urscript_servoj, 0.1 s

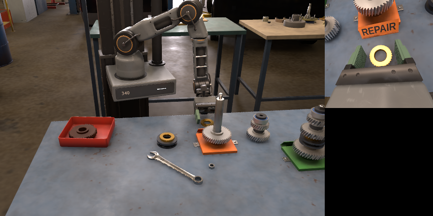R joints -59 56 118 -106 62 -6, 403 265 25, 88 -19 -44, -20 -98 0, 73. Torso joints 531. Base. Camera 1355 -216 636, -85 25 -47, 28 96 0
servoj([-1.0347, 0.9834, 2.0628, -1.8532, 1.0891, -0.1056])
rq_move(57)
set_torso([0.531])
set_base([0.000, 0.000, 0.0000])

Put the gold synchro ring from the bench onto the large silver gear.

servoj([-1.0366, 0.9831, 2.0665, -1.8528, 1.0905, -0.1021])
rq_move(138)
set_base([0.000, 0.000, 0.0001])
